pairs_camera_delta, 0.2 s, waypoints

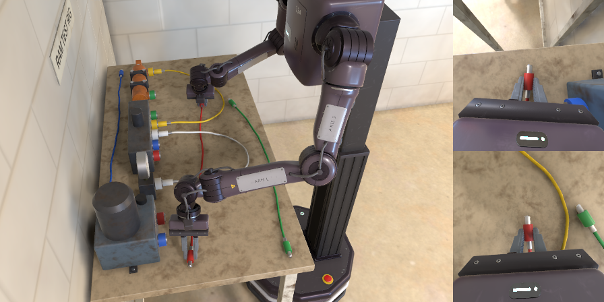R -104 -204 1777, 1 38 93, 100 -1 -1, 18. L -106 304 1230, 1 95 31, -100 1 2, 18. Base. Camera 1088, -1 -73 -68

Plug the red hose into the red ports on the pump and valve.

R: position x=+0 y=-16 z=-23 grip=-18 | L: position x=+0 y=-25 z=-15 grip=-18 | base forward=+0 left=+0 turn_left=+0.0
